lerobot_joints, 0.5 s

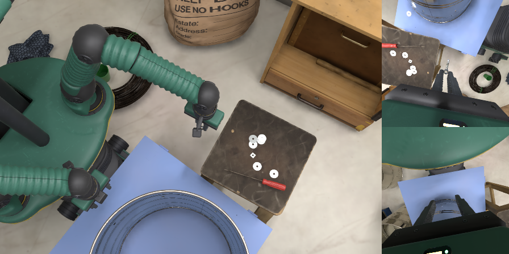R joints -73 -5 -38 130 -4 54 37, 302 -43 752, 0 1 -100, 0 100 1, 59. L joints 31 15 14 102 -4 63 -101, 445 322 777, 0 0 -100, -100 -7 0, 13. Torso joints 355. Base. Camera 625 -20 2012, -16 24 -96, 83 55 0
{"right_j1.pos": -73.2, "right_j2.pos": -4.8, "right_j3.pos": -38.4, "right_j4.pos": 129.7, "right_j5.pos": -3.6, "right_j6.pos": 54.0, "right_j7.pos": 37.2, "right_grip.pos": 54, "left_j1.pos": 30.5, "left_j2.pos": 15.0, "left_j3.pos": 14.0, "left_j4.pos": 102.3, "left_j5.pos": -3.9, "left_j6.pos": 63.1, "left_j7.pos": -101.0, "left_grip.pos": 12, "t1.pos": 355.4, "forward.pos": 0.0, "left.pos": 0.0, "turn_left.pos": 0.0}

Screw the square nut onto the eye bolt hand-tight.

{"right_j1.pos": -73.2, "right_j2.pos": -4.9, "right_j3.pos": -38.4, "right_j4.pos": 129.8, "right_j5.pos": -3.7, "right_j6.pos": 54.0, "right_j7.pos": 37.2, "right_grip.pos": 54, "left_j1.pos": 30.6, "left_j2.pos": 15.0, "left_j3.pos": 14.0, "left_j4.pos": 102.3, "left_j5.pos": -3.8, "left_j6.pos": 63.1, "left_j7.pos": -101.1, "left_grip.pos": 0, "t1.pos": 355.4, "forward.pos": -8.5, "left.pos": 51.3, "turn_left.pos": 13.1}
